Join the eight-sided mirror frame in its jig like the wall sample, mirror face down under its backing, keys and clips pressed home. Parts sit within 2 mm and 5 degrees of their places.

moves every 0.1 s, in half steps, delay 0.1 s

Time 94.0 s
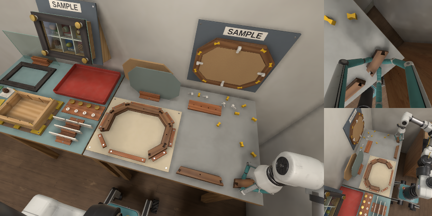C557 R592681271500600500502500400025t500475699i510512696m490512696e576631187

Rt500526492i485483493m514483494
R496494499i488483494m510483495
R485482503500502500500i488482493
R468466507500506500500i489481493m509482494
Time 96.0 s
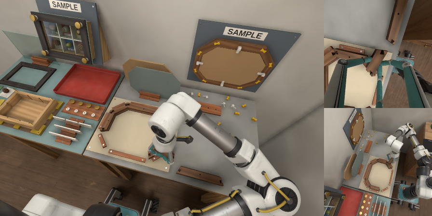C557 R504669300500600500445500416020t500473699i506509695m495510695e580625260

R331498550502532501500
R331498550502532501500
R332498552500534500500i498478495m501479496
R334498550502534501500
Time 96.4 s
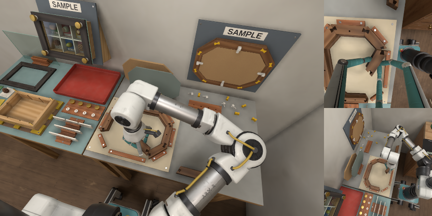C557 R478669309501600500431500427020t500473699i506509696m494509696e564617288

R334498550502534501500e364464604
R336498547502532501500
R350502543502528501500t500529491i485486491m515486491
R374504537502524501500
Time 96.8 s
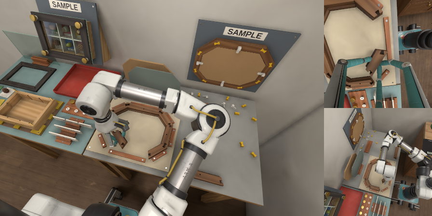C557 R452669318501600500419500441020t500472699i506509696m494509696e541611307

R410512526502518501500
R442518516502512501500
R469516508
hold
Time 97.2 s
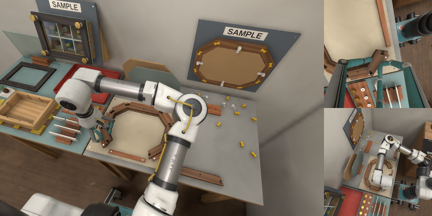C557 R438671322501600500414501449020t500474699i505510695m496510695e526609315

hold
Rt500527492i487484492m512484492
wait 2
R501500493500498500500
R503506490500496500500
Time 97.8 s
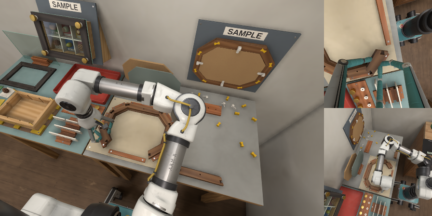C557 R437672323500600500414500450020t500473699i505510695m495510695e525609315

R503514490
R504522493
R501526496
R498526499
